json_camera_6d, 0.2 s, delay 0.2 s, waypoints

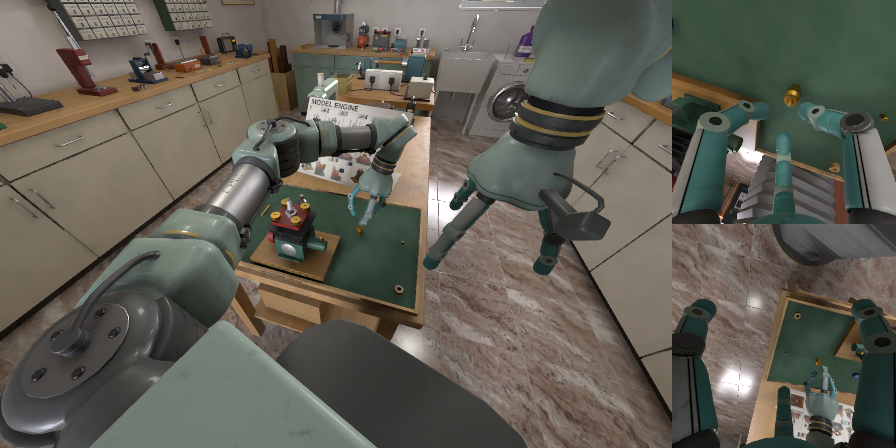R 200 22 322, 0 71 70, -84 -38 39, 142, tips 0 -82 147, 71 41 147, -71 41 147. L 78 -24 661, -26 77 58, 87 -7 49, 35, tips 0 26 147, 22 -13 146, -22 -13 147. Base. Head 33 44. Camera 534, 0 -71 -70
{"right": {"position": [0.200, 0.022, 0.322], "rotation": [-0.548, 0.586, -0.598, -0.837, -0.382, 0.392], "gripper": 0.142, "thumb": [0.000, -0.082, 0.147], "index": [0.071, 0.041, 0.147], "middle": [-0.071, 0.041, 0.147]}, "left": {"position": [0.078, -0.024, 0.661], "rotation": [-0.420, -0.633, 0.651, 0.869, -0.074, 0.489], "gripper": 0.035, "thumb": [0.000, 0.026, 0.147], "index": [0.022, -0.013, 0.146], "middle": [-0.022, -0.013, 0.147]}, "base": [0.000, 0.000, 0.000], "head": [0.578, 0.773]}

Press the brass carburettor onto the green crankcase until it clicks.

{"right": {"position": [0.200, 0.022, 0.322], "rotation": [-0.548, 0.586, -0.597, -0.837, -0.383, 0.392], "gripper": 0.142, "thumb": [0.000, -0.082, 0.147], "index": [0.071, 0.041, 0.147], "middle": [-0.071, 0.041, 0.147]}, "left": {"position": [0.078, -0.014, 0.673], "rotation": [-0.422, -0.633, 0.650, 0.869, -0.077, 0.489], "gripper": 0.035, "thumb": [0.000, 0.026, 0.147], "index": [0.022, -0.013, 0.146], "middle": [-0.022, -0.013, 0.147]}, "base": [0.000, 0.000, 0.000], "head": [0.589, 0.774]}
